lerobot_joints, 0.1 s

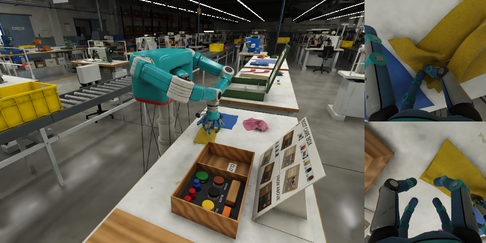R joints 75 41 -88 109 77 -73 -7, 386 -128 99, 1 0 -100, -2 100 0, 46, tips 0 -29 123, 29 0 123, 0 30 123, -29 0 123. L joints 66 27 -93 106 -118 73 23, 321 72 16, 1 0 -100, 28 -96 0, 1, tips 0 6 124, 94 0 110, 0 -8 124, -93 0 112. Torso joints 536. Base. Camera 676 -1057 616, -41 80 -43, 89 46 -1
{"right_j1.pos": 75.1, "right_j2.pos": 41.4, "right_j3.pos": -88.4, "right_j4.pos": 108.7, "right_j5.pos": 76.7, "right_j6.pos": -72.8, "right_j7.pos": -6.9, "right_grip.pos": 36, "right_thumb_x.pos": 0.0, "right_thumb_y.pos": -29.5, "right_thumb_z.pos": 123.5, "right_index_x.pos": 29.3, "right_index_y.pos": 0.0, "right_index_z.pos": 123.3, "right_middle_x.pos": 0.0, "right_middle_y.pos": 29.7, "right_middle_z.pos": 123.0, "right_ring_x.pos": -29.5, "right_ring_y.pos": 0.0, "right_ring_z.pos": 123.4, "left_j1.pos": 65.6, "left_j2.pos": 27.5, "left_j3.pos": -92.5, "left_j4.pos": 105.9, "left_j5.pos": -117.7, "left_j6.pos": 73.3, "left_j7.pos": 22.6, "left_grip.pos": 1, "left_thumb_x.pos": 0.0, "left_thumb_y.pos": 5.8, "left_thumb_z.pos": 123.7, "left_index_x.pos": 94.5, "left_index_y.pos": 0.0, "left_index_z.pos": 110.2, "left_middle_x.pos": 0.0, "left_middle_y.pos": -8.3, "left_middle_z.pos": 123.8, "left_ring_x.pos": -92.7, "left_ring_y.pos": 0.0, "left_ring_z.pos": 111.7, "t1.pos": 535.9, "forward.pos": 0.0, "left.pos": 0.0, "turn_left.pos": 0.0}

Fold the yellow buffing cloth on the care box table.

{"right_j1.pos": 75.1, "right_j2.pos": 41.4, "right_j3.pos": -88.4, "right_j4.pos": 108.7, "right_j5.pos": 76.7, "right_j6.pos": -72.8, "right_j7.pos": -6.9, "right_grip.pos": 36, "right_thumb_x.pos": 0.0, "right_thumb_y.pos": -29.6, "right_thumb_z.pos": 123.5, "right_index_x.pos": 28.9, "right_index_y.pos": 0.0, "right_index_z.pos": 123.2, "right_middle_x.pos": 0.0, "right_middle_y.pos": 29.4, "right_middle_z.pos": 123.0, "right_ring_x.pos": -29.3, "right_ring_y.pos": 0.0, "right_ring_z.pos": 123.4, "left_j1.pos": 65.6, "left_j2.pos": 27.5, "left_j3.pos": -92.6, "left_j4.pos": 105.9, "left_j5.pos": -117.7, "left_j6.pos": 73.3, "left_j7.pos": 22.6, "left_grip.pos": 0, "left_thumb_x.pos": 0.0, "left_thumb_y.pos": -0.2, "left_thumb_z.pos": 123.2, "left_index_x.pos": 96.1, "left_index_y.pos": 0.0, "left_index_z.pos": 108.2, "left_middle_x.pos": 0.0, "left_middle_y.pos": -1.4, "left_middle_z.pos": 124.3, "left_ring_x.pos": -95.8, "left_ring_y.pos": 0.0, "left_ring_z.pos": 108.5, "t1.pos": 535.9, "forward.pos": 0.0, "left.pos": 0.0, "turn_left.pos": 0.0}
